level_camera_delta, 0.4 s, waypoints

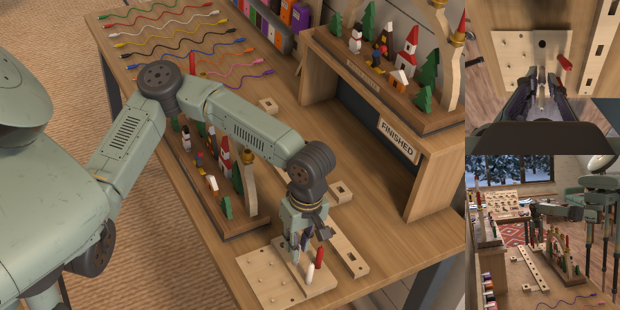R 146 922 687, -1 100 0, 90 0 43, 20. Base. Camera 1004, 0 69 72, 100 -1 0

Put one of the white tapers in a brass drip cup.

R501531500500500499481
